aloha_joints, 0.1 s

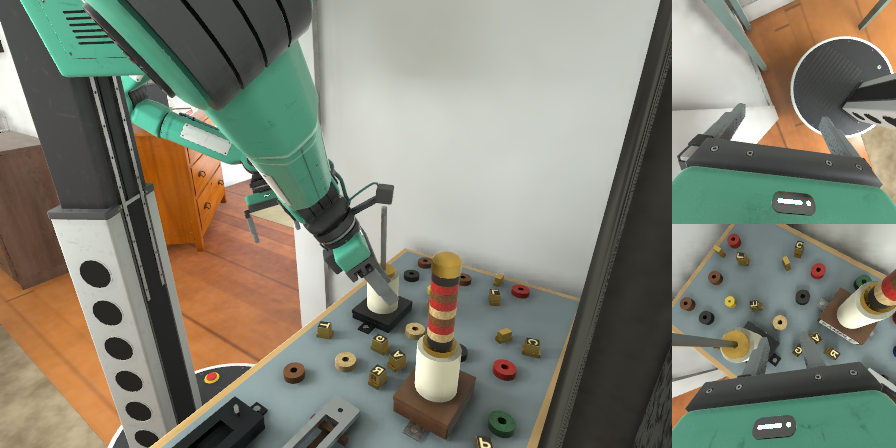R joints 66 41 -126 114 4 -58 -75, 463 -181 890, 55 11 -83, 20 -98 1, 45. L joints -49 4 8 113 34 -51 97, 166 264 777, 29 -28 -92, -88 -46 -14, 110. Torso joints 861. Base. Camera 451 -747 1254, -11 91 -40, 99 10 -3
[-0.857, 0.076, 0.141, 1.967, 0.585, -0.893, 1.691, 1.00, 1.150, 0.716, -2.194, 1.982, 0.068, -1.013, -1.313, 0.41, 0.861, 0.000, 0.000, 0.000]

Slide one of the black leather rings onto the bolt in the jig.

[-0.856, 0.076, 0.141, 1.967, 0.585, -0.894, 1.691, 1.00, 1.182, 0.713, -2.181, 1.868, 0.130, -0.899, -1.346, 0.41, 0.861, 0.000, 0.000, 0.000]
